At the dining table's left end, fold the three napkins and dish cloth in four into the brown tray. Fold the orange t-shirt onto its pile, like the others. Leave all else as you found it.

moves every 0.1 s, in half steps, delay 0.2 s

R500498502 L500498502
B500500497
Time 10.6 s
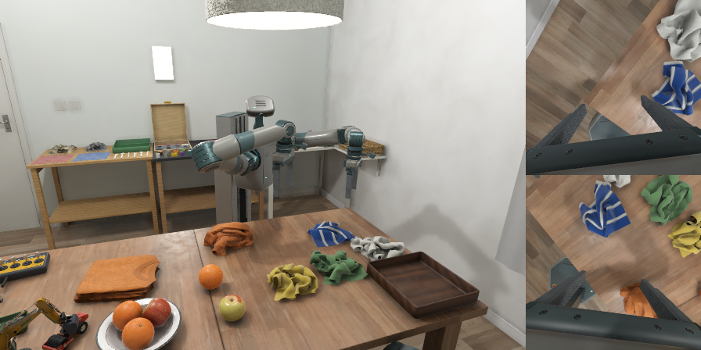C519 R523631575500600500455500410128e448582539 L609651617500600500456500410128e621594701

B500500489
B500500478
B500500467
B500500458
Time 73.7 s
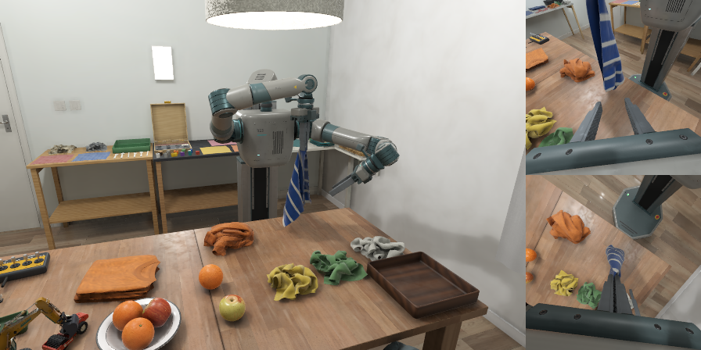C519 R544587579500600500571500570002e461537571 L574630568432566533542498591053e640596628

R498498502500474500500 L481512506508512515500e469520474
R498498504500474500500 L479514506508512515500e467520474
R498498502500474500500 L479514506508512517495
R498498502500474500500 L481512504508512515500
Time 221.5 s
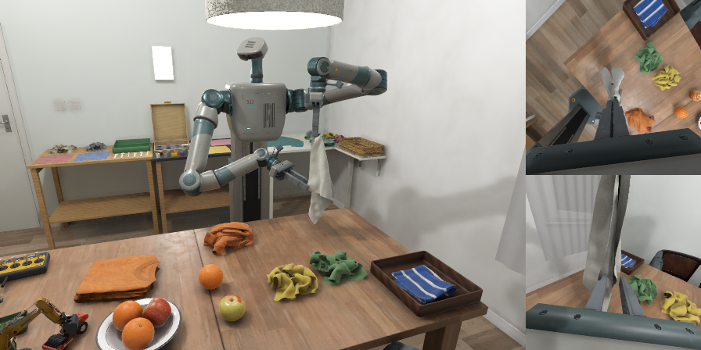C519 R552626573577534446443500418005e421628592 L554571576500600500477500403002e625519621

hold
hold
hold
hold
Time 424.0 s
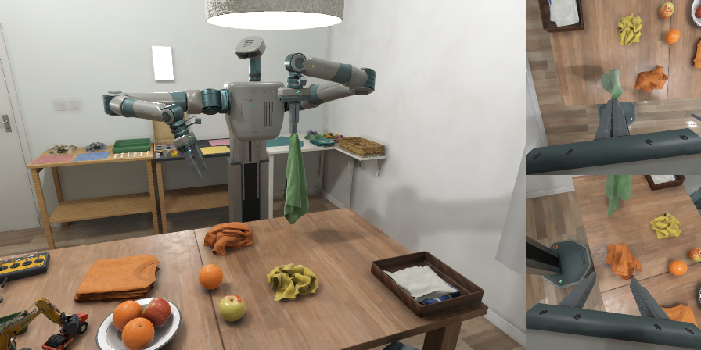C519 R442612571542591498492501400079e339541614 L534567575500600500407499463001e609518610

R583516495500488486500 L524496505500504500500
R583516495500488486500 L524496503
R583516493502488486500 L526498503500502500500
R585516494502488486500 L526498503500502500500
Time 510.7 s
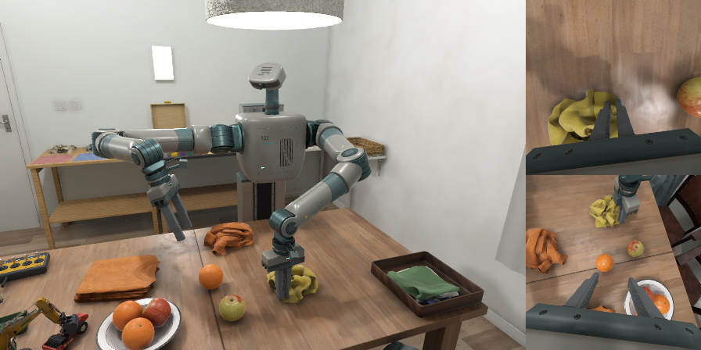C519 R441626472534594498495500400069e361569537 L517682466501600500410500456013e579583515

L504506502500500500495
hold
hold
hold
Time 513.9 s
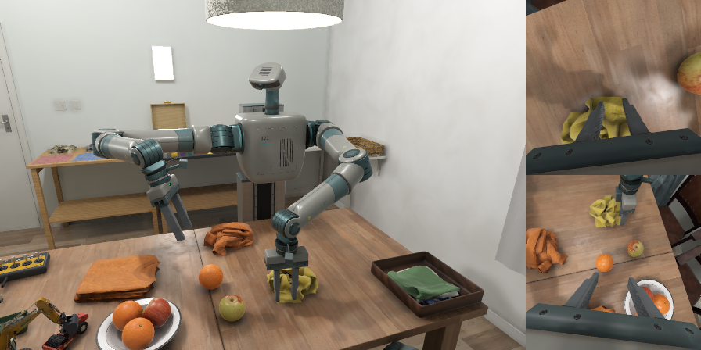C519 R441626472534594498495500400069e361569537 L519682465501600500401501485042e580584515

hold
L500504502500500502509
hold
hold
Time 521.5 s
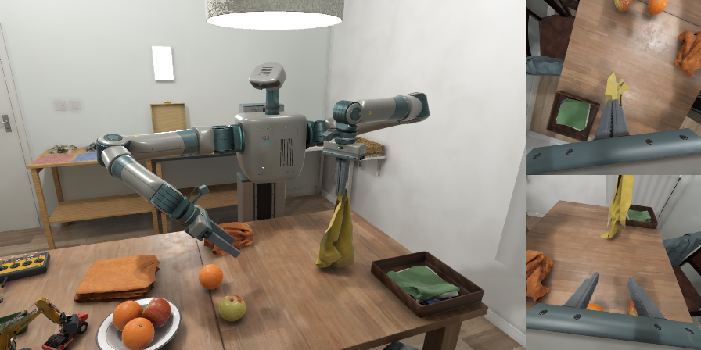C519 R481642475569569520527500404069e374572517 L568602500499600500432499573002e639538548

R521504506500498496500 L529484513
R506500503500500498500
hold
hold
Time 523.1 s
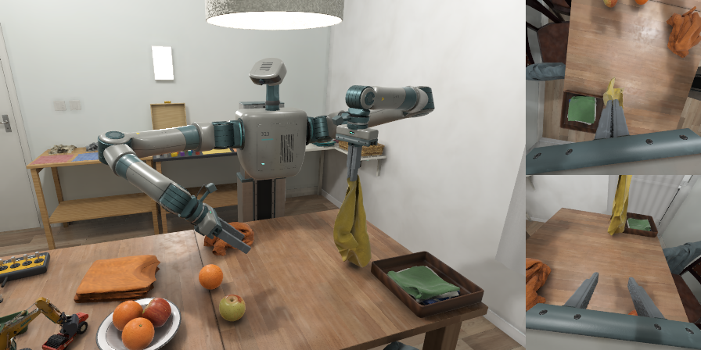C519 R487636476571567522529500404069e376566515 L575591503499600500440499580002e643531553

R500450502e504454496 L502450502e498456496
R502450502e504452496 L502450502e498454496
R502448502e504450496 L502448502e498452496
R502446504e504448496 L502446504e498450498
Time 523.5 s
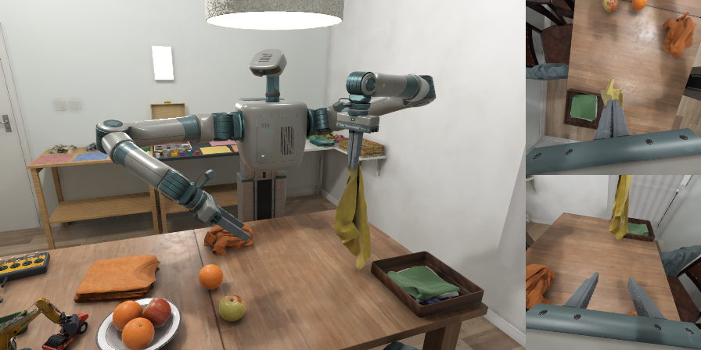C519 R486626476571567522529500404069e376557515 L574581503499600500440499580002e643522553

R502448504e504450496 L502448504e498452498
R502450504e505454494 L502452504e498454498
R502454502e505456494 L502456502e498458496
R502464502e507458493 L502464502e501462494
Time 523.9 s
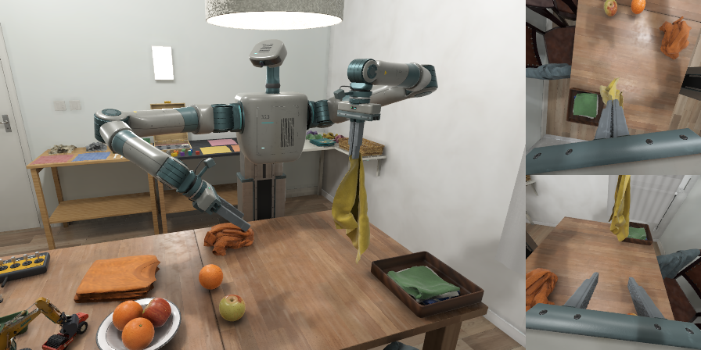C519 R486617476571567521529500404069e376548515 L574572503499600500440499580002e643513553

R502478502e507470493 L502476502e501476494
hold
hold
hold
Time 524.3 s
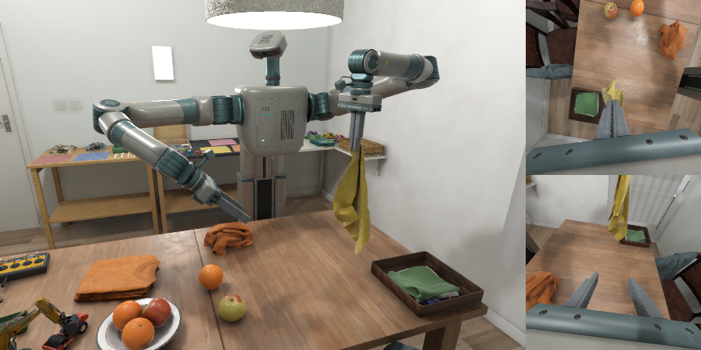C519 R487613476571567522529500404069e376542515 L574568503499600500440499580002e643507553

hold
hold
L502498504
hold
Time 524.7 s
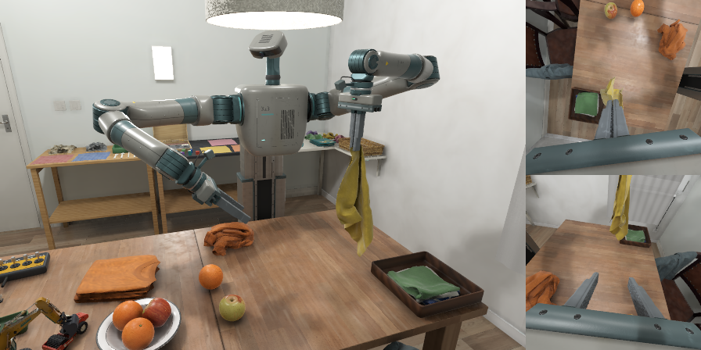C519 R486613476571567522529500404069e376542515 L574567503499600500440499580002e643507553

hold
B495500500
B485500500
B473501500
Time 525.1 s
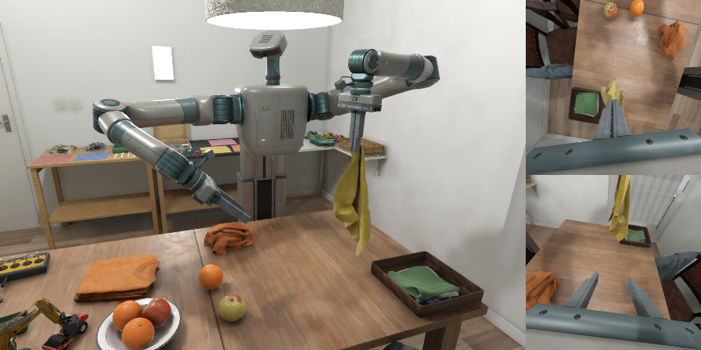C519 R486613476571567522529500404069e376542515 L574568503499600500440499580002e643507554

B462501500
B453501500
B446501501
B441502501
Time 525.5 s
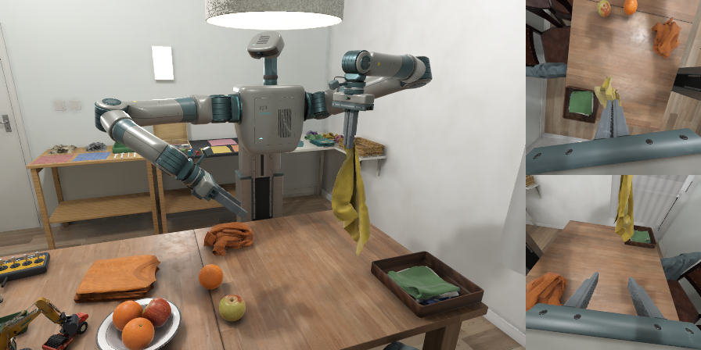C519 R481612495571567522529500404069e372542531 L569567522499600500440499580002e639507569

B437502500
R502498500 B436502500
B436502500
B439502500
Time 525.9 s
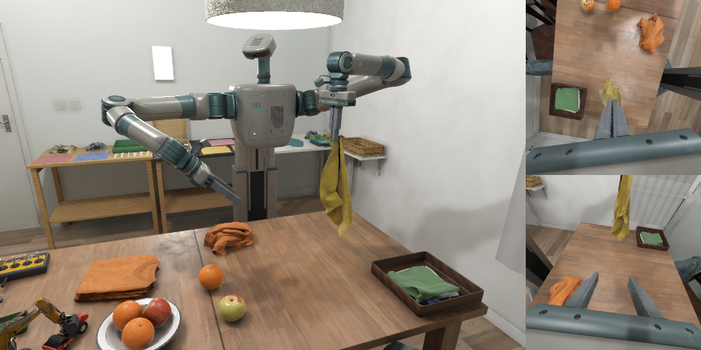C519 R475613518571567522529500404069e365542557 L563568545499600500440499580002e632507595

B444501500
B451501501
B459501501
B468501500
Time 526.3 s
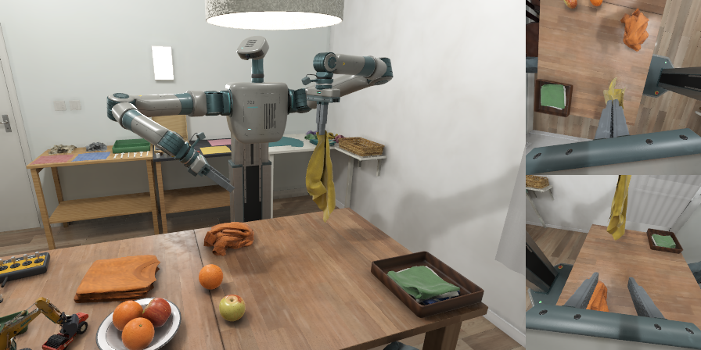C519 R468612543571567522529500404069e359542581 L556567570499600500440500580002e625508619

B479501500
B491501500
hold
hold
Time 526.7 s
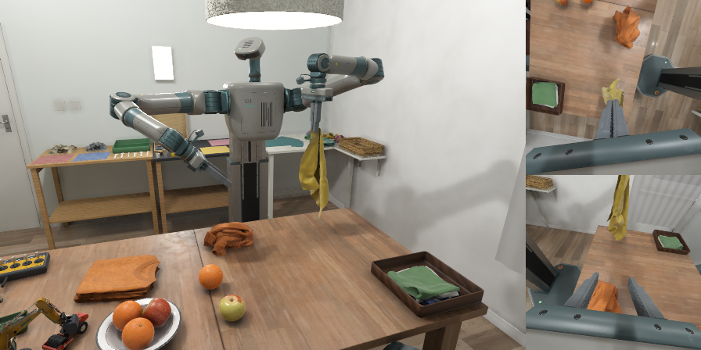C519 R466612552571567521529500404069e356542590 L554567579499600500440500580002e623508629

hold
hold
hold
hold
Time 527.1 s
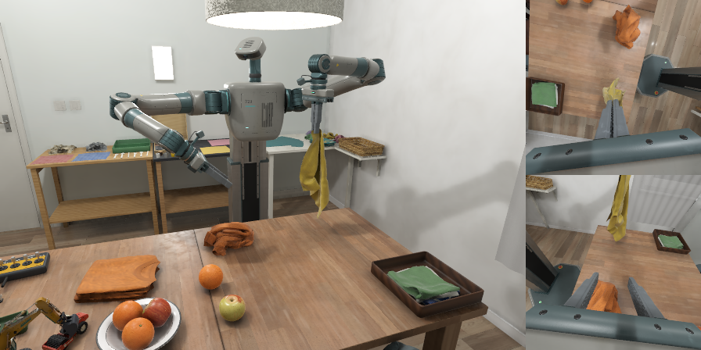C519 R466613551571567522529500404069e356542590 L554568578499600501440499580002e623507629

hold
hold
hold
hold
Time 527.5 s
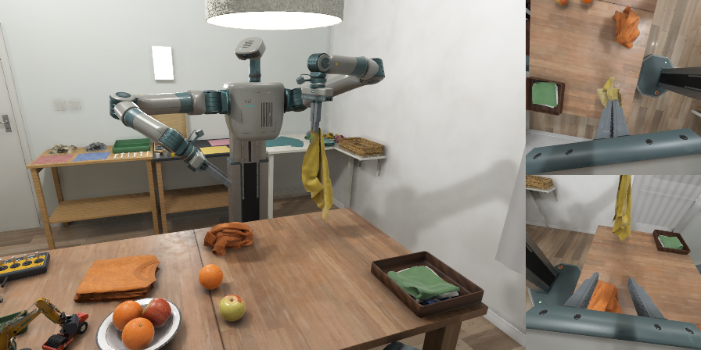C519 R466613552571567522529500404069e356542590 L554568578499600500440499580002e623508629

hold
hold
hold
hold
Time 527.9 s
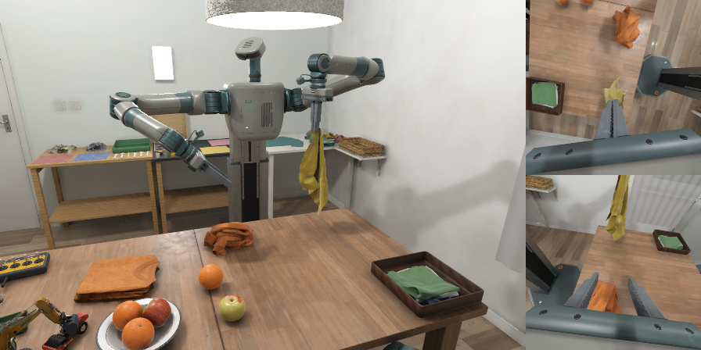C519 R466613552571567522529500404069e356542590 L554567579499600500440499580002e623507629

hold
hold
hold
R533506512 L502498502
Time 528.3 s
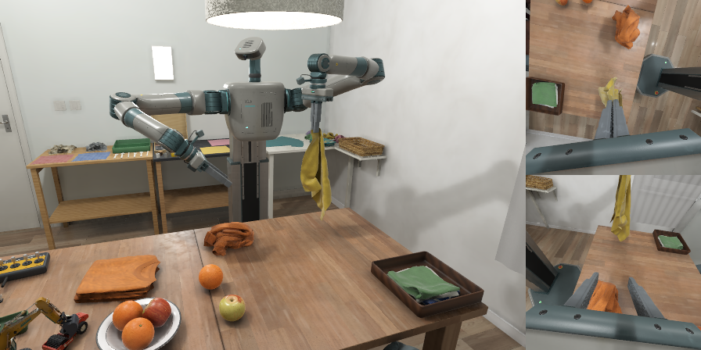C519 R466613552571567522529500404069e356542590 L554568579499600500440499580002e623508629

R564512519 L502496500
R588518524 L502496496
R592520524e554498450 L502496496
R592520526e560498448 L500494496
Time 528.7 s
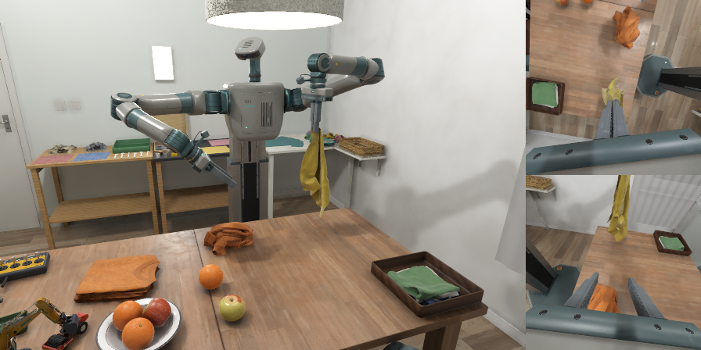C519 R475615554571567522529500404069e360543586 L554567578499600500440499580002e623507629

R590518526e566494447 L500494498
R590518526 L500494498
R590516526 L500494498498500498500
R592520526 L500494496
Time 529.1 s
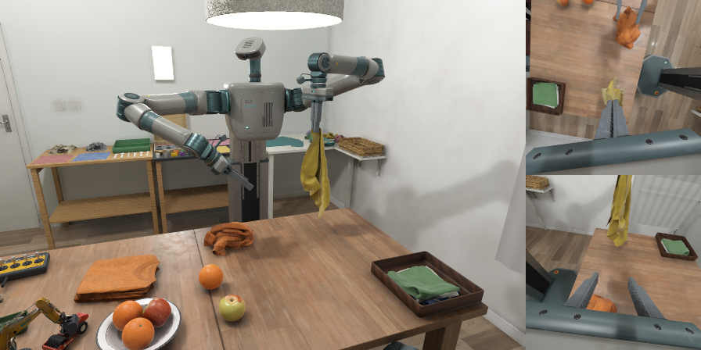C519 R491618557571567522529500404069e371542577 L554567577499600500440499580002e622507628

R586518524e576494454 L500494496
R560512519e556498468
Re530496483
hold
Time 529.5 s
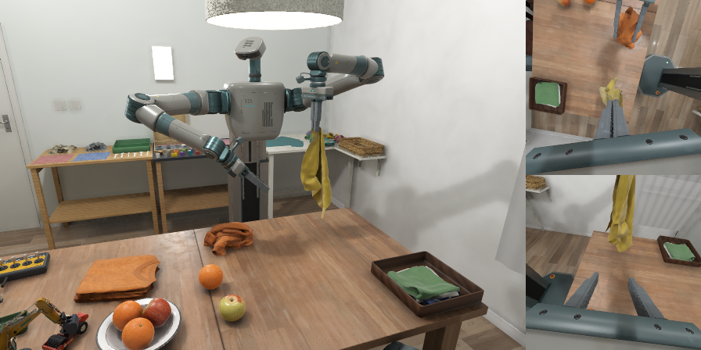C519 R505622561571567522529500404069e383541569 L554566576500600500440500580002e621507628

hold
hold
hold
hold
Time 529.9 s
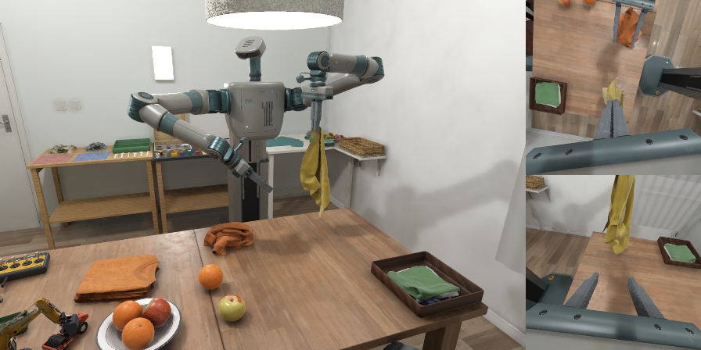C519 R506622562571567522529500404069e384540568 L554566576500600500440500580002e622506628

hold
hold
hold
hold
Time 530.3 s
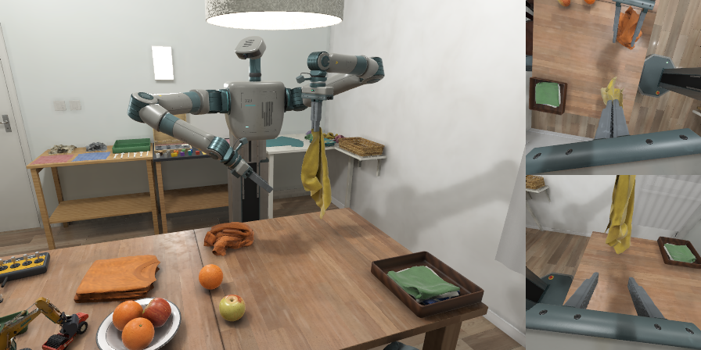C519 R506622561571567522529500404069e384541568 L554566576500600500440500580002e622506628

hold
hold
hold
hold
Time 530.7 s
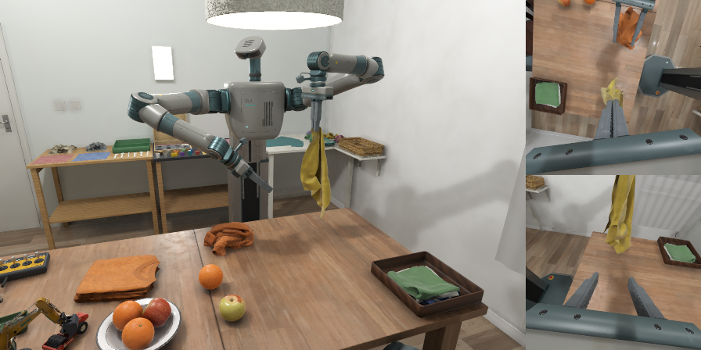C519 R506622561571567522529500404069e384540568 L554566576500600500440500580002e622506628

hold
hold
hold
hold
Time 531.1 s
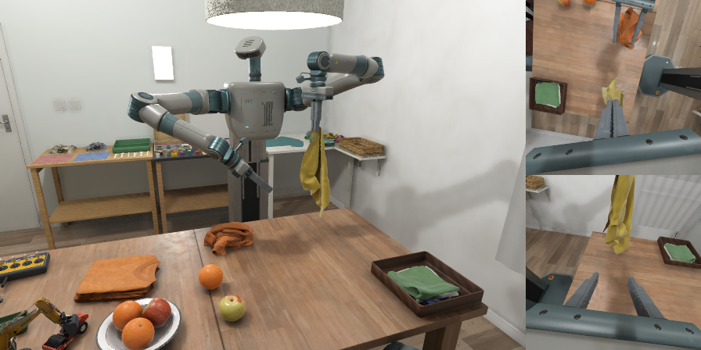C519 R506622561571567522529500404069e384541568 L554566576500600500440500580002e622506628

hold
hold
hold
hold
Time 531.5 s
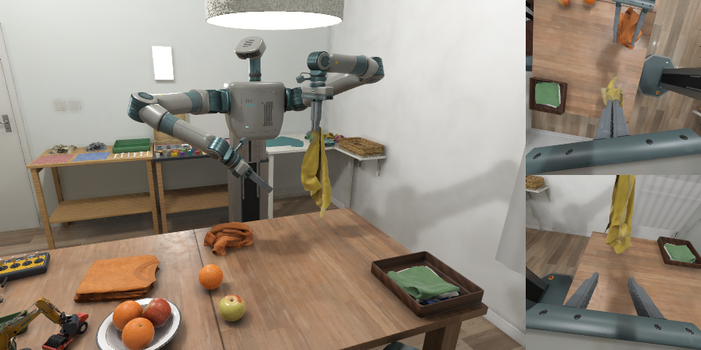C519 R506622561571567522529500404069e384541568 L554566576500600500440500580002e621506628

hold
hold
hold
hold
hold
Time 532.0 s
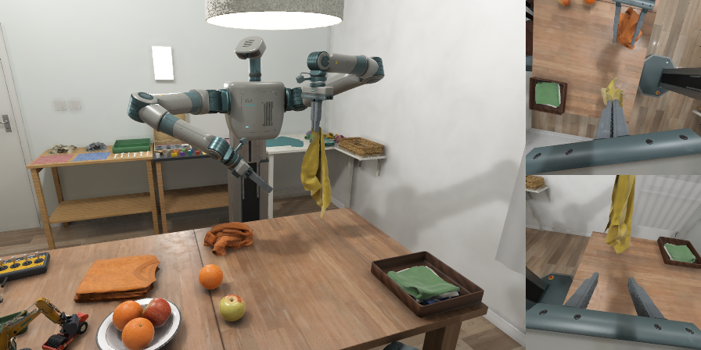C519 R506622561571567522529500404069e384541568 L554566576500600500440500580002e621506628

hold
hold
hold
R509496523507506493494
R517494544514514485487
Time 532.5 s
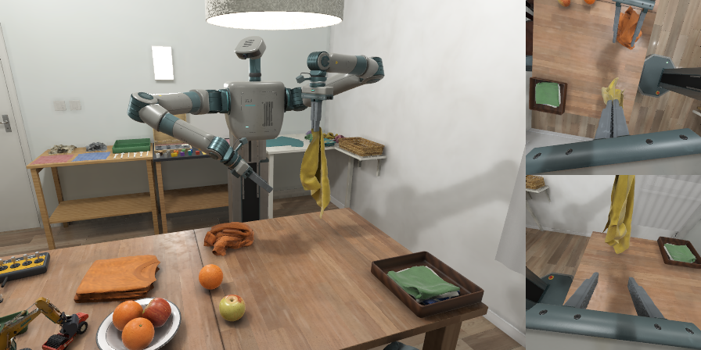C519 R506622561571567522529500404069e384541568 L554566576500600500440500580002e621506628

R524492559520518482500
R525490561522518480493
R529490560522518480500
R532490556523518478494
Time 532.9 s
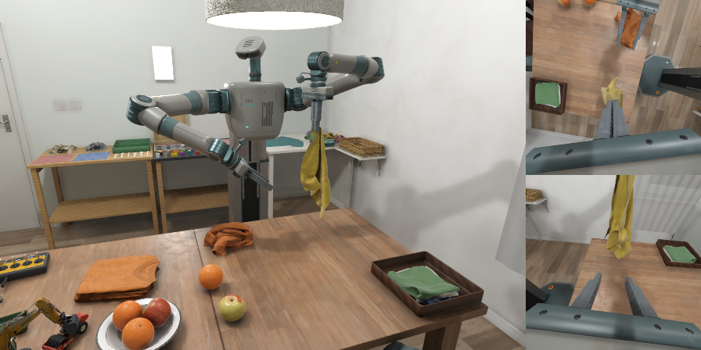C519 R509621568578559521522506403049e381546570 L554566576500600500440500580002e622506628

R535490550523518478500
R535492546523518478493
R538492540523518478500
R540492535520518480500
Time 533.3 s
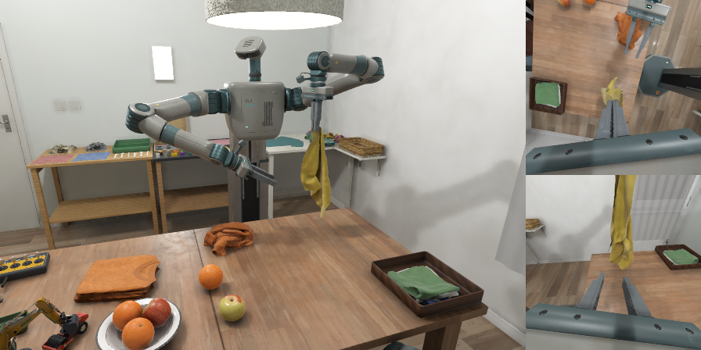C519 R515620577587546519513517402036e379555572 L554566576500600500440500580002e622506628

R543494529516514484500
R545494525512510487496
R548498524509508491500
R550500524507508493500
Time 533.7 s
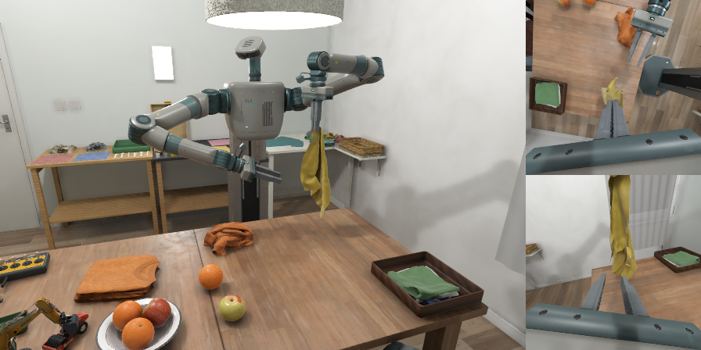C519 R522619583593534515505528404032e381566572 L554566576500600500440500580002e621506628

R550502524507506493500
R552504524507506493496
R552504522507506493500
R554504522507506493500e554542488
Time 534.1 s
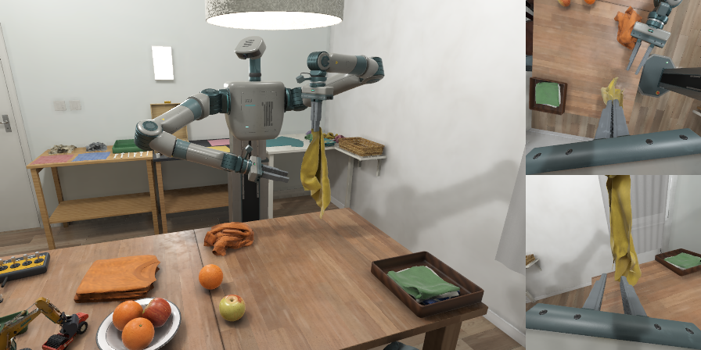C519 R531620586595529513503532405028e389571569 L554566576500600500440500580002e621506628

R556506522507506493500e551544490
R554506520507506495500e551542492
R537502514504504496500e537528496
R517502508502502498497
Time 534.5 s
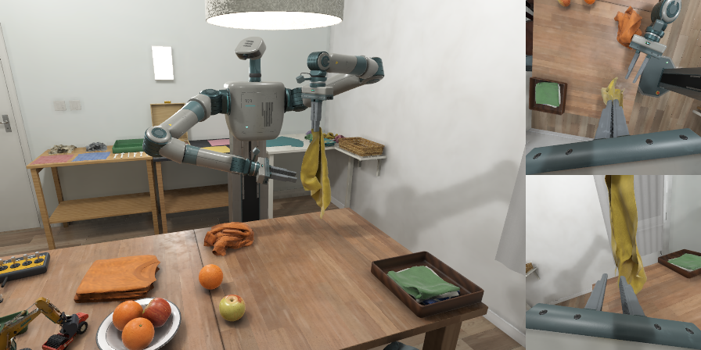C519 R540621590596524510501536407028e398577567 L554566576500600500440500580002e621507628

hold
hold
R500498502
hold
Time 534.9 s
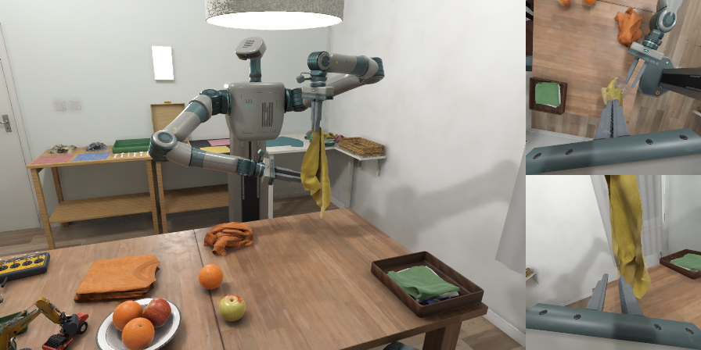C519 R544621591597523510500538407025e400579567 L554566576500600500440500580002e621506628

hold
R506502503
R512506501
R518510502
R520510502
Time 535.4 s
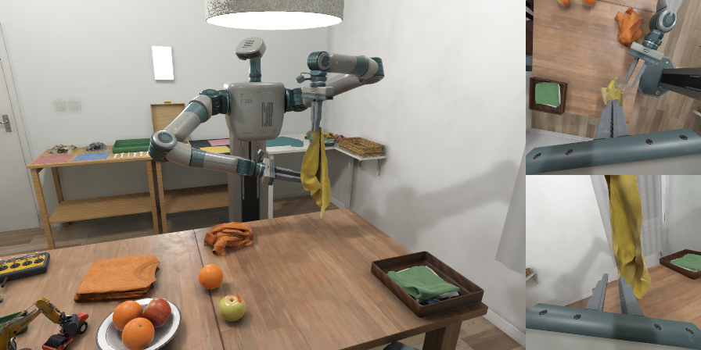C519 R545622591597523510500538407025e401580567 L554566576500600500440500580002e621507628

R522510504
R524508505
R524506505
R525504507
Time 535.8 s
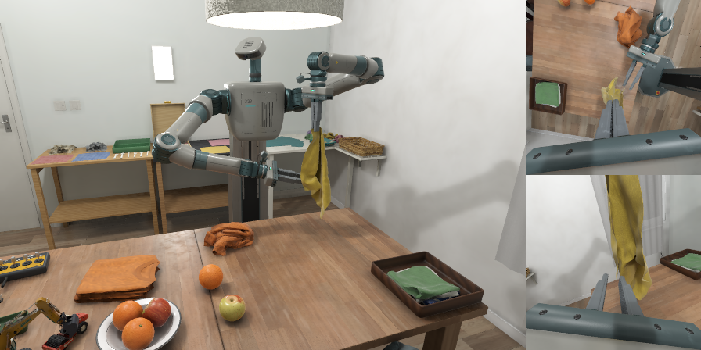C519 R548624591597523510500538407025e405581566 L554566576500600500440500580002e621507628

R525502509
R525502511
R521500512
R517500512
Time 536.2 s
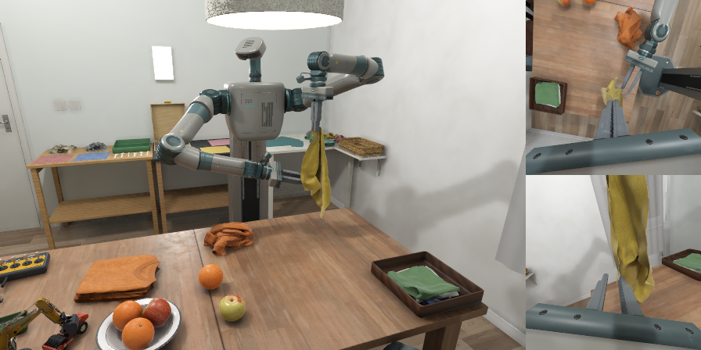C519 R553625592597523510500538407025e410582565 L554566576500600500440500580002e621506628

hold
hold
hold
R500498502500500500475
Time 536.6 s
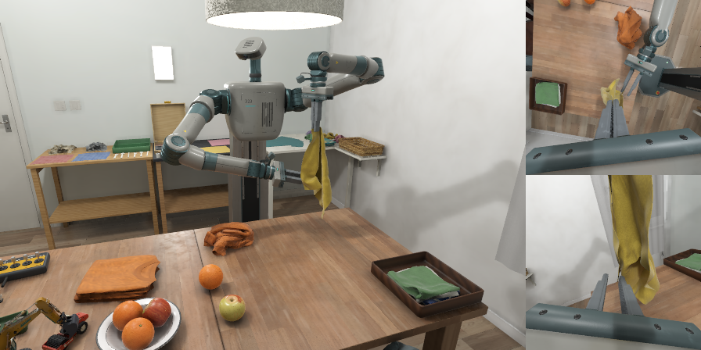C519 R555625593597523510500538407025e413582564 L554566576500600500440500580002e621506628

hold
hold
hold
hold
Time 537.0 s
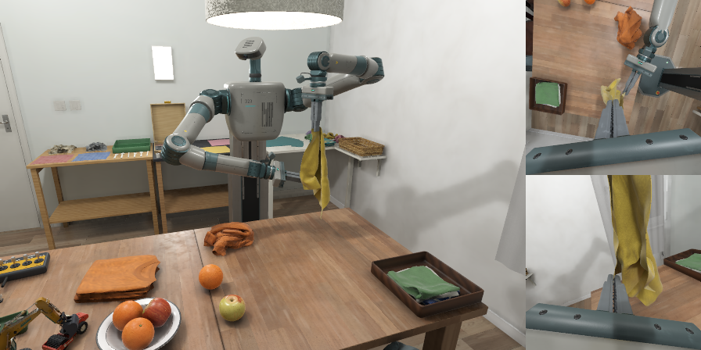C519 R556625593597523510500538407001e413582564 L554566576500600500440500580002e621506628

hold
hold
hold
R498498502
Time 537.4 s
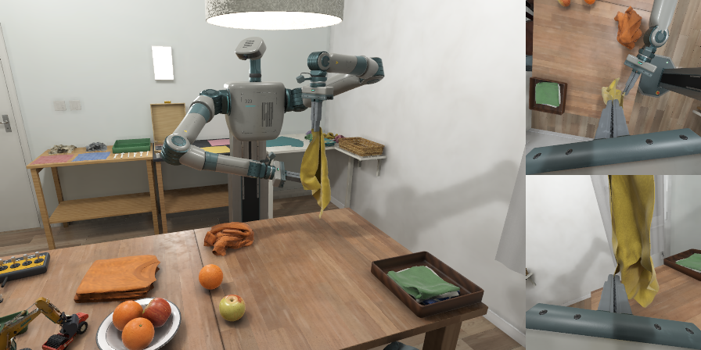C519 R556625593597523510500538407001e413582564 L554566576500600500440500580002e621506628

hold
hold
hold
hold
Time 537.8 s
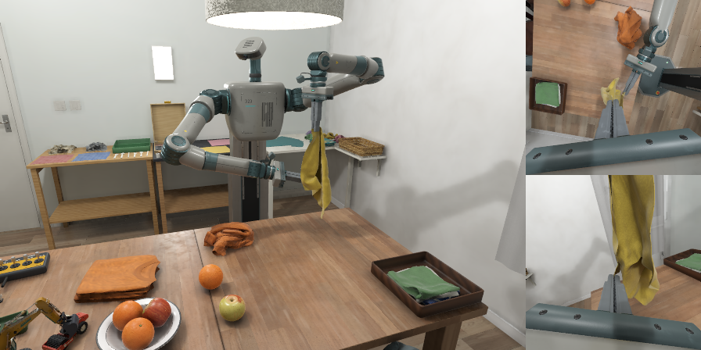C519 R555625593597523510500538407001e413582564 L554566576500600500440500580002e621506628

hold
hold
hold
hold
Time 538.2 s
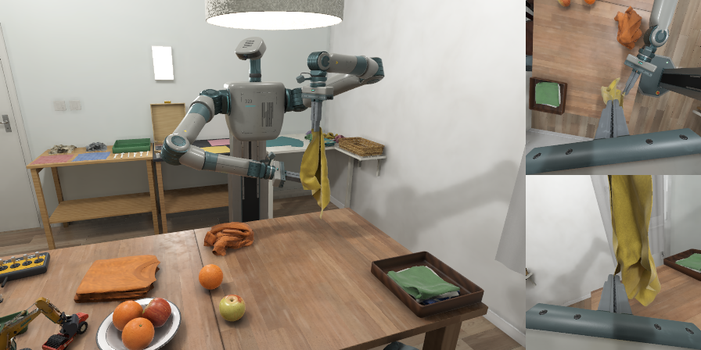C519 R555625593597523510500538407001e413582564 L554566576500600500440500580002e621506628

hold
hold
hold
hold
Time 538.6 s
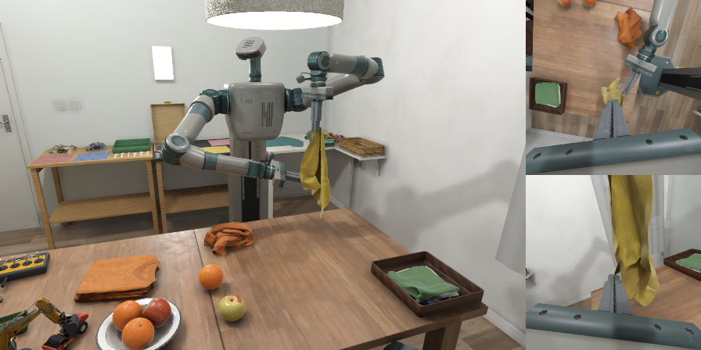C519 R555625593597523510500538407001e413582564 L554566576500600500440500580002e621506628

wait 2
R484494500496498504500 L502500504500490500500
R466490498493494507500 L503500506500476500500
R454486495491492509500 L503502508500468500500
R452486495489490511500 L503502508500466500500
